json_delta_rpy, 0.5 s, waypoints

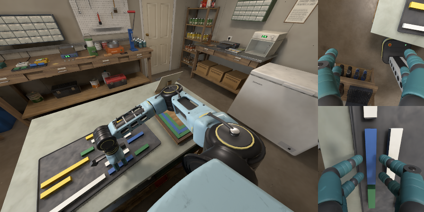R 395 -81 52, 0 0 -100, 99 -15 0, 27, tips 19 -22 131, 19 22 131, -19 22 131, -19 -22 131. L 393 412 303, 0 0 -100, 0 -100 0, 112, tips 19 66 131, 19 -66 131, -19 -66 131, -19 66 131. Base. Head -47 42. Camera 110 -60 615, 50 -55 -67, -73 -68 0

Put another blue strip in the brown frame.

{"right": {"position": {"x": 0.5, "y": 0.3, "z": -25.9}, "rotation": {"roll": -0.1, "pitch": -0.6, "yaw": 0.0}, "thumb": {"thumb_x": 0.0, "thumb_y": 0.4, "thumb_z": -0.5}, "index": {"index_x": 0.0, "index_y": -0.4, "index_z": -0.5}, "middle": {"middle_x": 0.0, "middle_y": 0.2, "middle_z": 0.0}, "ring": {"ring_x": 0.0, "ring_y": -0.1, "ring_z": -0.1}}, "left": {"position": {"x": 0.0, "y": -0.2, "z": 0.1}, "rotation": {"roll": 0.1, "pitch": 0.0, "yaw": 0.0}}, "base": {"forward": 0.0, "left": 0.2, "turn_left": 0.0}}
